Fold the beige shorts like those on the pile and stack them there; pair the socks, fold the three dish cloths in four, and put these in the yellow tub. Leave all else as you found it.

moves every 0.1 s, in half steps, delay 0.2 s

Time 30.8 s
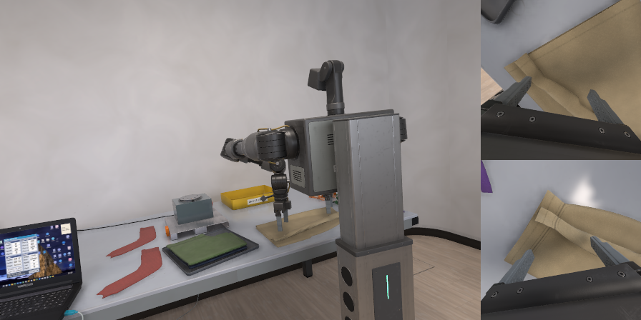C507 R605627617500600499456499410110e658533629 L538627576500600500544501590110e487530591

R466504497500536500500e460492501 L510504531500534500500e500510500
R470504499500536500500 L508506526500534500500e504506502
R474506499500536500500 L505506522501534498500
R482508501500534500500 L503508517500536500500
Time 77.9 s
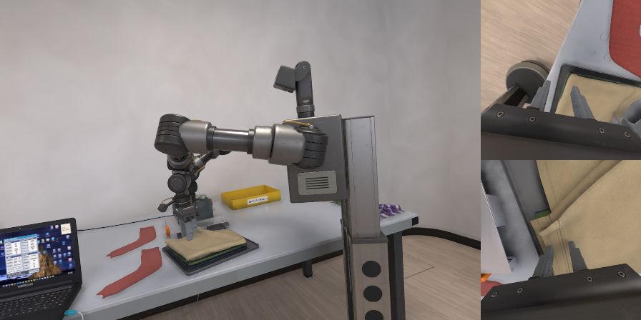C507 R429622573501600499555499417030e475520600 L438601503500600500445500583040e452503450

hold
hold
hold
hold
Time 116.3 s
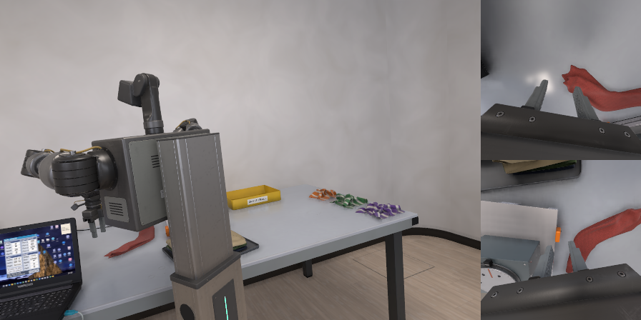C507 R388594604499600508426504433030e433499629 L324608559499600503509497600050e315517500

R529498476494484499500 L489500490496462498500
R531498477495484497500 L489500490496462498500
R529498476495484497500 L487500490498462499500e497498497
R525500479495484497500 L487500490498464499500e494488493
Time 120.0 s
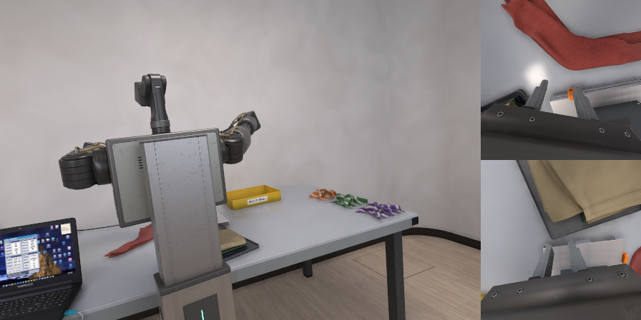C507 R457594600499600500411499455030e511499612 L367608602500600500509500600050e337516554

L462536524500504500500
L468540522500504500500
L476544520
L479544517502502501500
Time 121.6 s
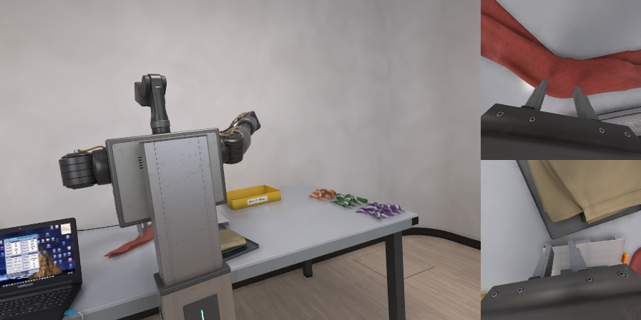C507 R457594600499600500411499455030e511499612 L355630610500600500513500599050e343533556

L494530499
L496526500
L497516501
L500510500
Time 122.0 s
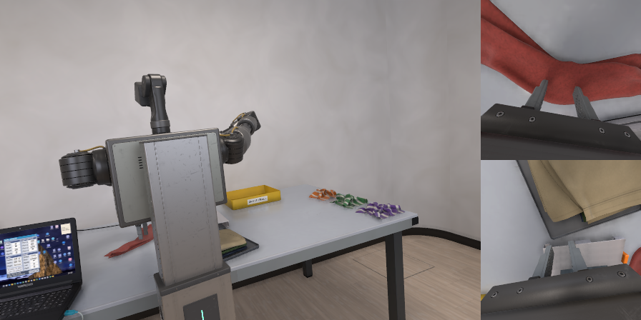C507 R457594600499600500411499455030e511499612 L354635611500600500513500599050e345537556

L500506500
L500508500
L500508500
L500508500
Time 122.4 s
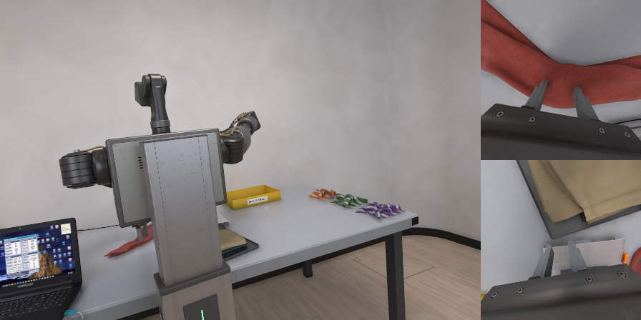C507 R457594600499600500411499455030e511499612 L354638611500600500513500599050e346539556

hold
hold
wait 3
L500506500498500499490
L500506500498500499490
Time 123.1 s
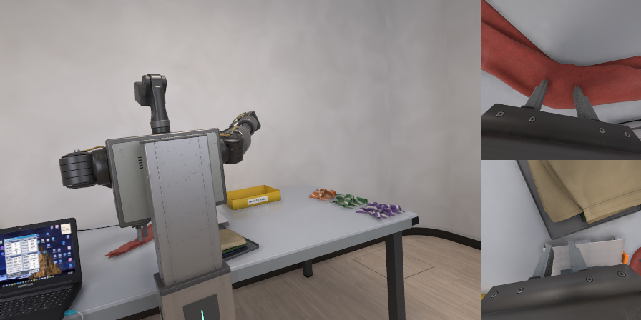C507 R457594600499600500411499455030e511499612 L354638611500600500513500599050e347539556

L500506500500500500490
L501506498500500500490
L499506497500500500490
L499508497500500500490
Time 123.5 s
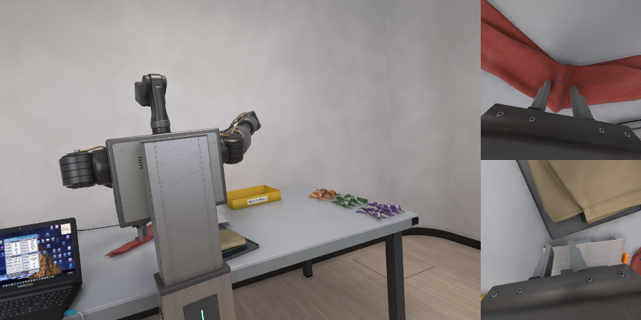C507 R457594600499600500411499455030e511499612 L354638611500600500513500599031e348540556

L498506499500500500490
L500506500500500500490
L500508500500500500491
L501506498500500500494
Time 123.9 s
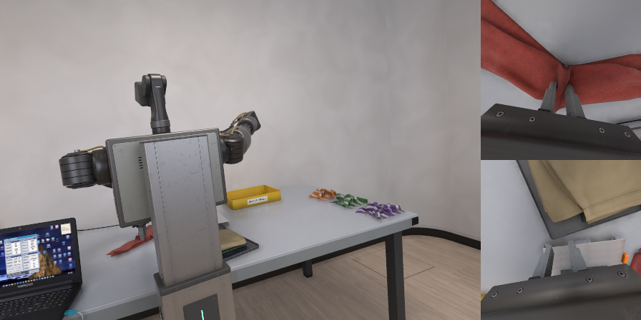C507 R457594600499600500411499455030e511499612 L354638611500600500513500599013e347540556

L499506497498500499495
hold
hold
hold
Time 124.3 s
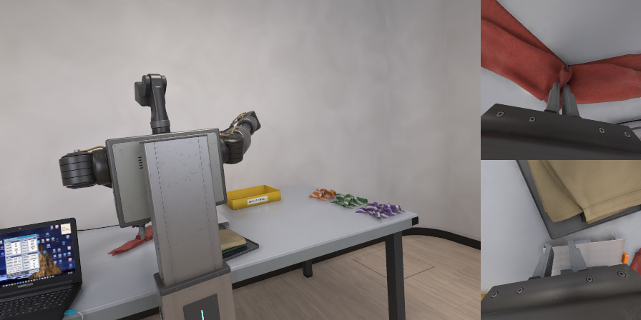C507 R457594600499600500411499455030e511499612 L354638611500600500513500599007e347540556

L498508499
hold
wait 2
L499506497
hold
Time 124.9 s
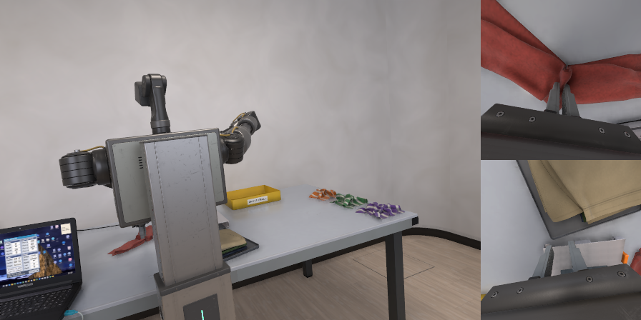C507 R457594600499600500411499455030e511499612 L354638611500600500513500599007e348540556

hold
hold
L498492499
L497482497
L495466496
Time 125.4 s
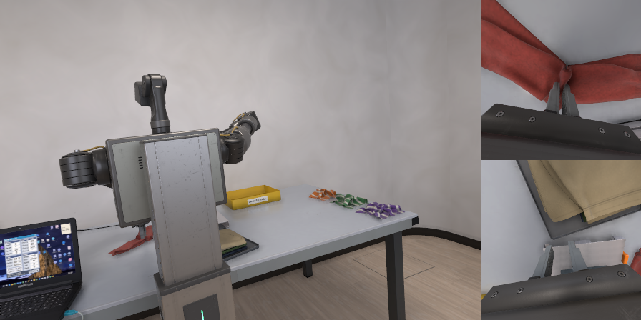C507 R457594600499600500411499455030e511499612 L354638611500600500513500599007e348540556

L495454496
L495446496502502501500
L496446494
L495446496
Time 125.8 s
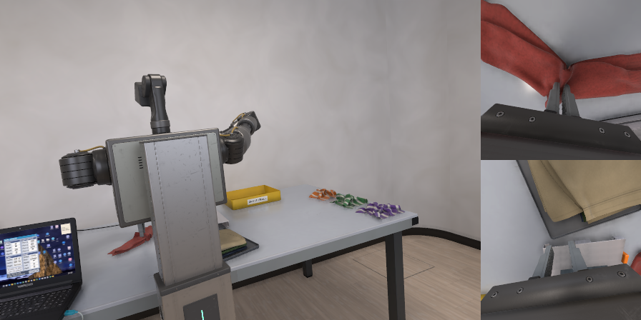C507 R457594600499600500411499455030e511499612 L353632610500600500513500599007e344535556

L495448496
L497458497
L497470497
L499486497
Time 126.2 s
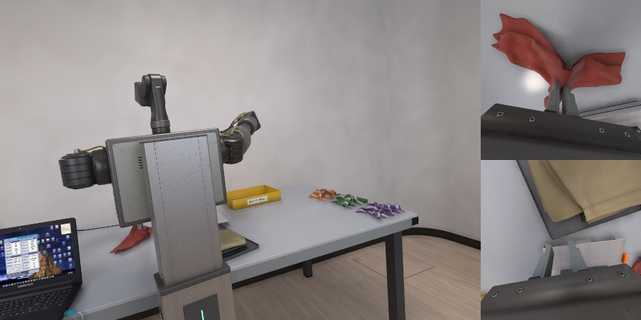C507 R457594600499600500411499455030e511499612 L352621609500600501514500599007e338526555

hold
hold
hold
hold
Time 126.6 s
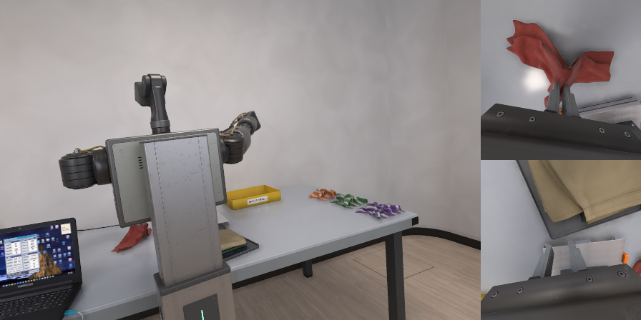C507 R457594600499600500411499455030e511499612 L352617609500600500514500599007e337524554

L500480500
L500460500
L499436497
L499428493498500499500
L498420495
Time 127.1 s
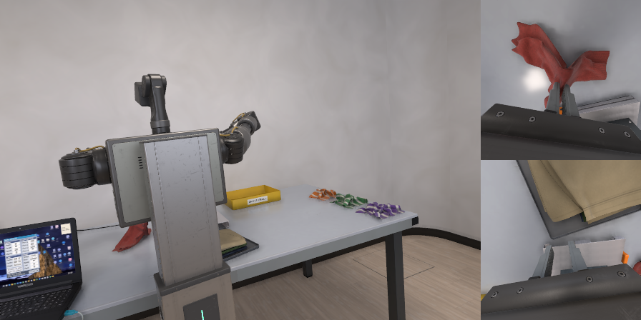C507 R457594600499600500411499455030e511498612 L352613609500600501514500599007e336521554

L496422494e493440490
L497426492e495430487
L496428489500498500500e497434488
L495432487498492499500e494444484
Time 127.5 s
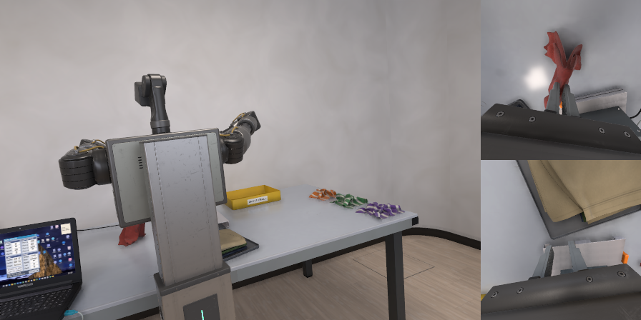C507 R457594600499600500411499455030e511499612 L351597608500600500514500599007e334507551

L494434484500484500500e491442481
L493440477500476500500
L493440468500470500500e480446473
L493442459498468499500e474448466
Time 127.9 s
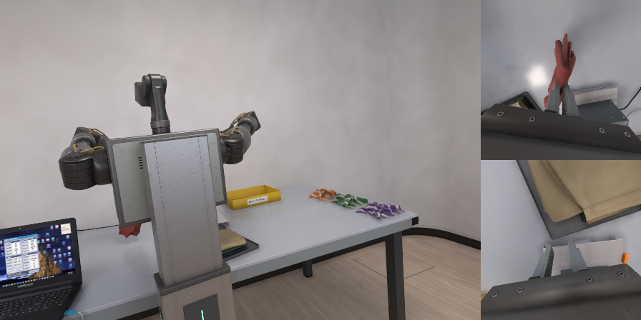C507 R457594600499600500411499455030e511499612 L351585606500600500508500600007e333498549

L490442451498466499500e472442461
L490448440498466499500e466446455
L488450435500466500500e459452450
L488452431500466500500e456458447
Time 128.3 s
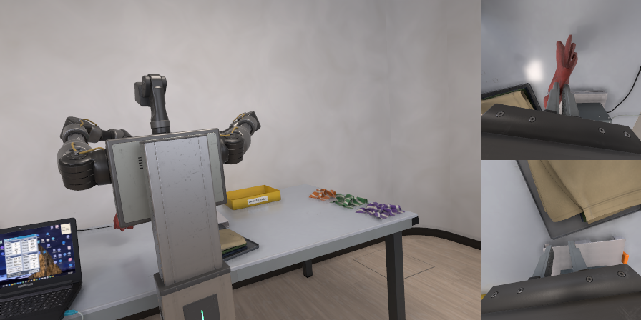C507 R457594600499600500411499455030e511499612 L349573598500600500486500599007e327487542

L486454430500468500500e464454444
L488464439498474499500e472462452
L492478455498480499500
L498488477
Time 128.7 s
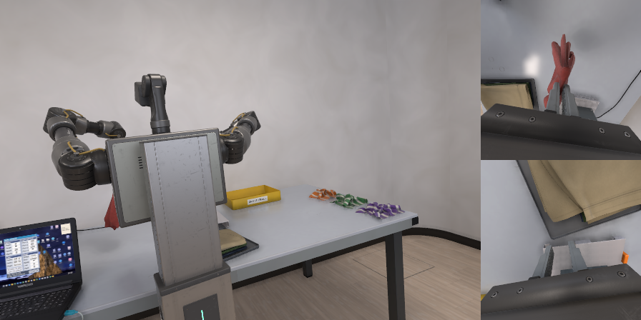C507 R457594600499600500411499455030e511499612 L347563584500600500464500593007e319477531

hold
L500500500
hold
hold
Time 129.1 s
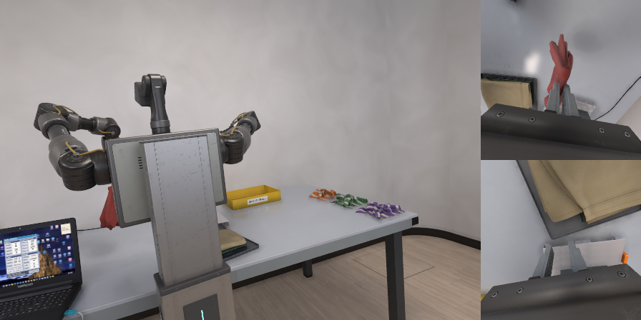C507 R457594600499600500411499455030e511499612 L346560578500600500455500590007e316474526

hold
hold
hold
hold
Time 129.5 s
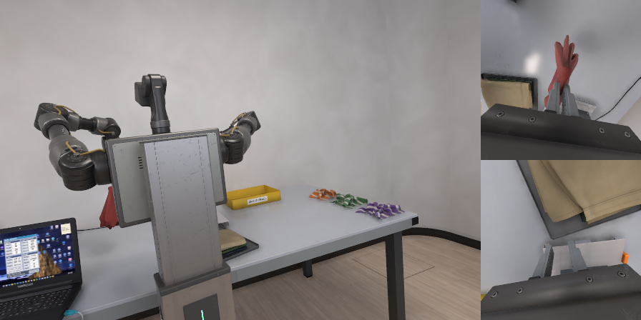C507 R457594600499600500411499455030e511499612 L346560578500600500456500590007e316474526

hold
hold
hold
hold
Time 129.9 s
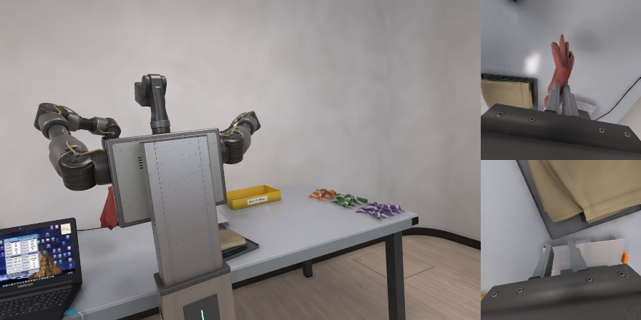C507 R457594600499600500411499455030e511499612 L346560578500600500456500590007e316474526

hold
hold
hold
hold
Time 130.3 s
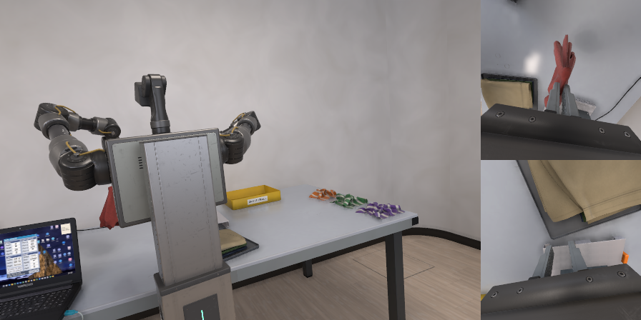C507 R457594600499600500411499455030e511499612 L346560578500600500456500590007e316474526

hold
hold
hold
hold
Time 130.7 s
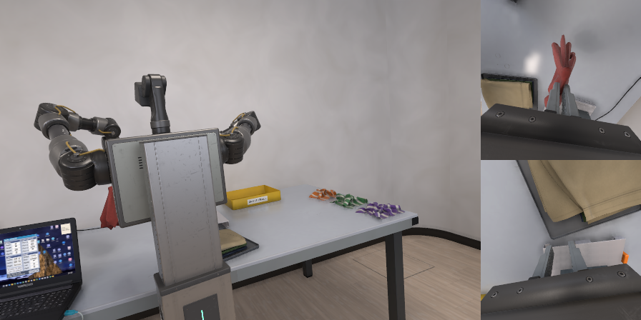C507 R457594600499600500411499455030e511499612 L346560578500600500456500590007e316474526

hold
hold
hold
hold
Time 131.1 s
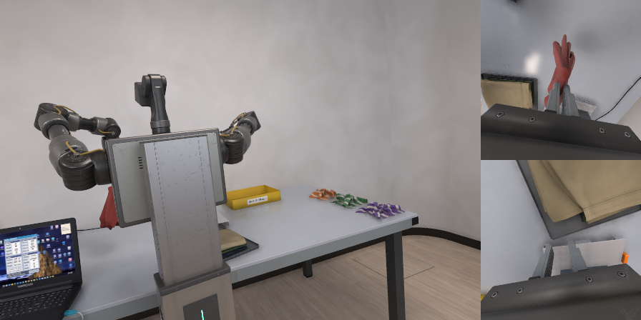C507 R457594600499600500411499455030e511499612 L346560578500600500456500590007e316474526

hold
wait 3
B500500497
B499500491
B498500484
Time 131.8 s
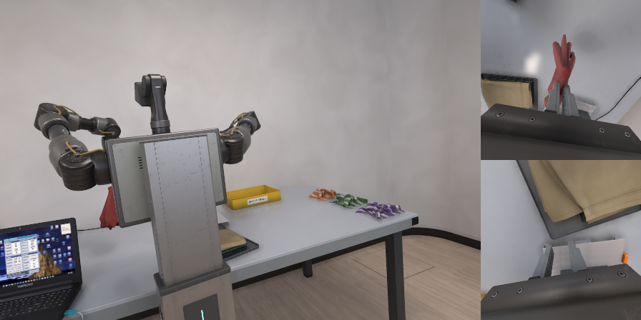C507 R457594600499600500410499455030e511499612 L346560579500600500456500590007e316474526

B497500477
B496500470
R503500499 L502498501 B495500464
R503500499 L502498501 B494500458
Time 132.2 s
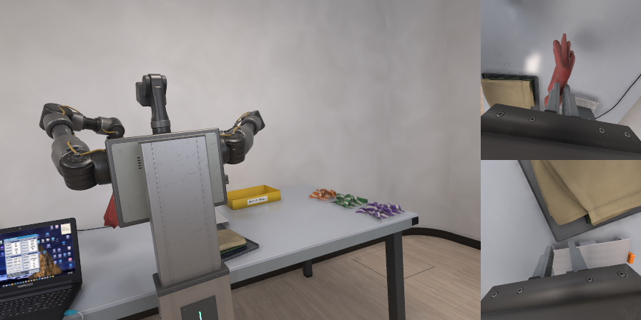C507 R463594598499600500408500460030e516499609 L351560582500600500460500592007e318474530

B493500453
B493500448
L503500499 B492500442
B491500436
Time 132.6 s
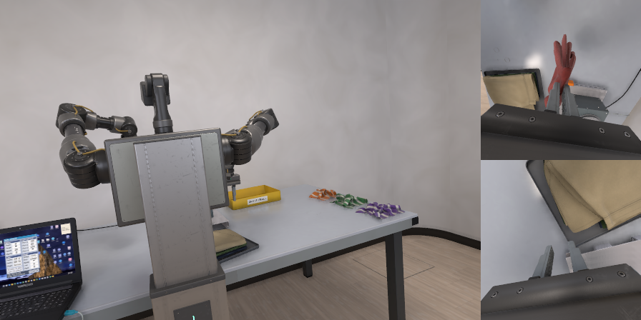C507 R479594591499600500404500472030e532499596 L366560590500600500472501596007e326474542

R503500499 B491501432
B490501428
B490501424
L501498498 B489501423
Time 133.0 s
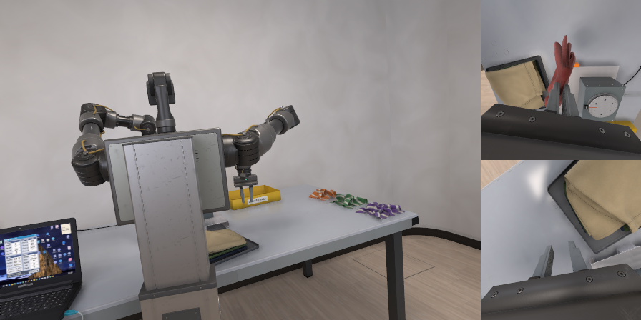C507 R501594578499600500400500490030e553499574 L390560598500600500490500600007e341475557

L500498500 B489501418
B488501417
B488501413
B488501412
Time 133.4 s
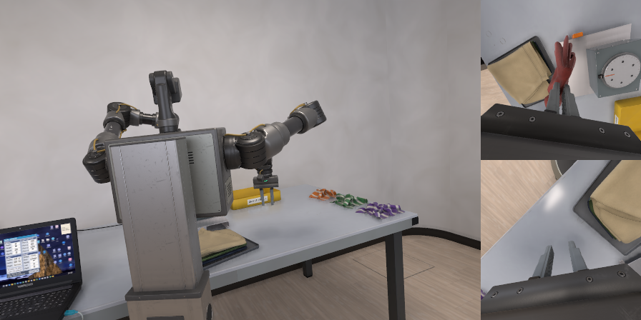C507 R524594556499600500401499513030e573499541 L420560601500600499513501599007e362475573

B488501411
B488501410
B488501411
B488501411
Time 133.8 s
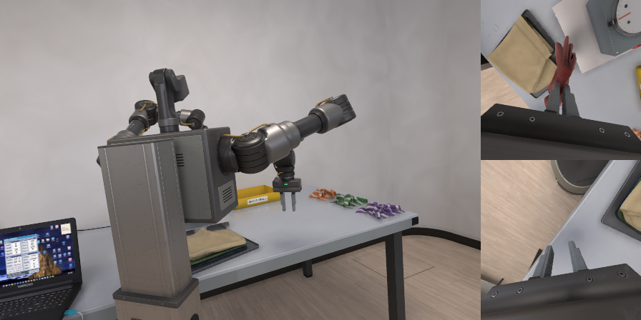C507 R542594527500600501407499538030e586499500 L453560597500600499538501593007e390474584

B488501412
B488501414
B488501416
R498498499 B489501419
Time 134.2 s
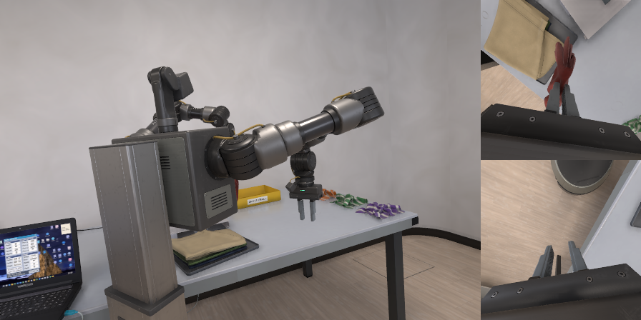C507 R553594494500600501420499560030e588499457 L484560584500600500560501580007e420474587

B490501423
B490501426
R499500502 B490501430
B491501434
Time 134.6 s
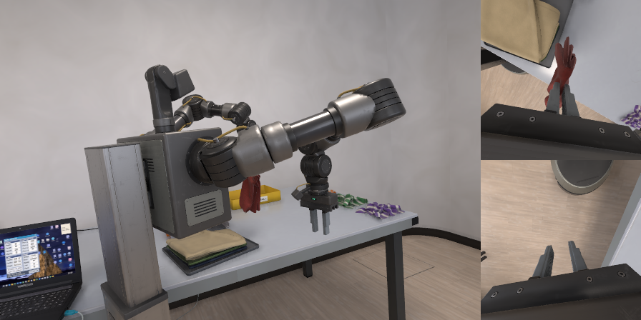C507 R554594462500600501436499577030e580499417 L509560566500600500577500564007e448474584

B492501439
L497500501 B492501445
B493501449
B494501455
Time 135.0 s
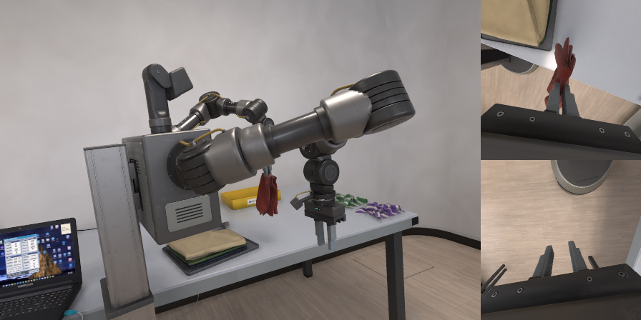C507 R551594437500600501451499587030e567499387 L525560548500600500588500548007e469474576

B495501461
R501500503 L499500502 B495501467
B496501474
B498500480
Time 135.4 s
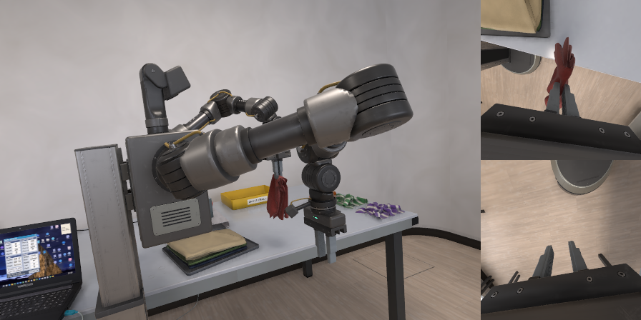C507 R545594421500600501463499593030e555499368 L534560534500600500593500537007e483474569

B499500487
R500500504 L500500504 B499500493
R501500503
hold
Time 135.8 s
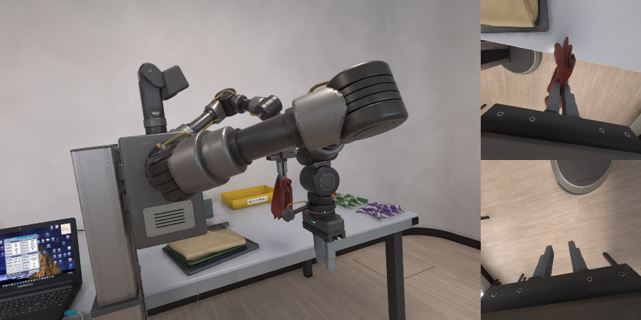C507 R543594415500600501468499595030e548499360 L537560528500600500595500532007e489474565

hold
hold
hold
hold
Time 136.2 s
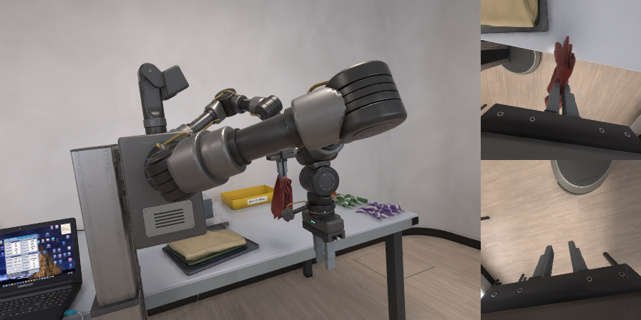C507 R543594415500600501468500595030e548499360 L537560528500600500595500532007e489474565

B505500500
B515500501
B527500502
B539500502
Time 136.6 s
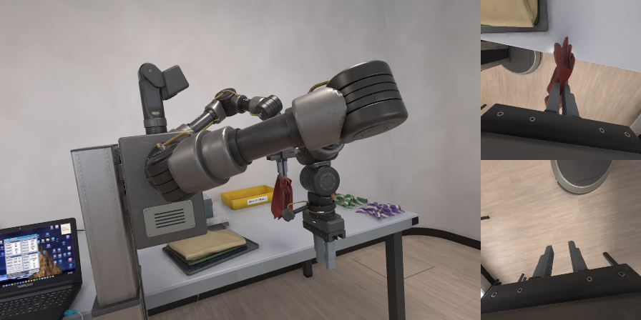C507 R543594415500600501468499595030e549499360 L537560529500600500595500532007e489475565

B549500502
B557500504
B563500505
B567500506
